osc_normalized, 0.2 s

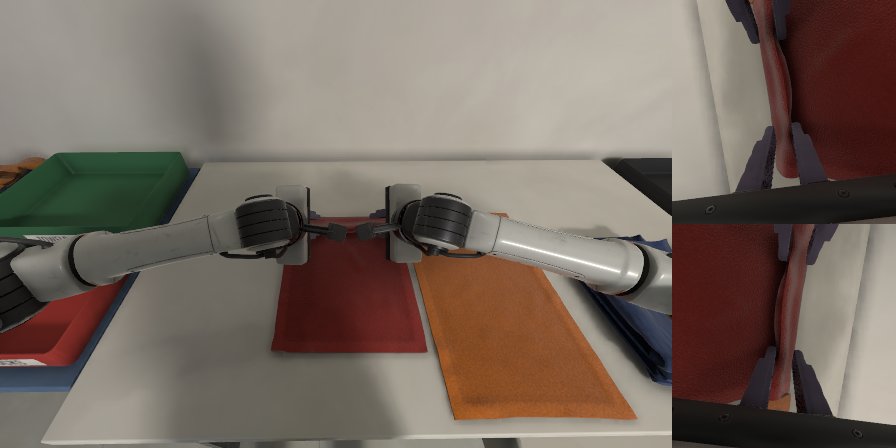R 571 -89 855, 68 18 -71, 72 1 69, 23. L 565 49 856, 68 -16 -71, -72 -1 -69, 23. Base. Head 0 46. Camera 151 0 1285, 70 0 -72, 0 -100 0

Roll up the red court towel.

[-0.012, 0.000, 0.006, 0.000, 0.000, 0.000, 0.64, -0.015, 0.003, 0.006, 0.000, 0.000, -0.007, 0.64, 0.000, 0.000, 0.000, 0.000, 0.000]
